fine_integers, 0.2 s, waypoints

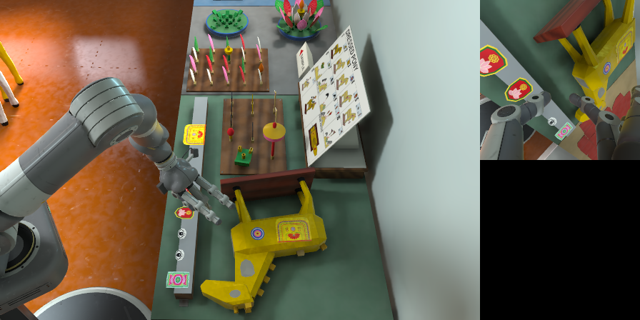R 533 20 125, 24 -40 -88, 33 -82 46, 33, tips 0 -29 176, 30 125 157, 0 28 178, -30 125 157. Base. Camera 279 -698 1266, 31 55 -78, 87 -50 -1
53286,1961,12515,26198,5347,2254,3340,0,-2914,17556,3034,12471,15678,0,2756,17847,-3034,12474,15700,0,0,0

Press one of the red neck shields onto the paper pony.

51395,4227,11964,24703,6601,2365,3343,0,-2924,17551,3034,12474,15674,0,2787,17839,-3034,12420,15768,5,1,1
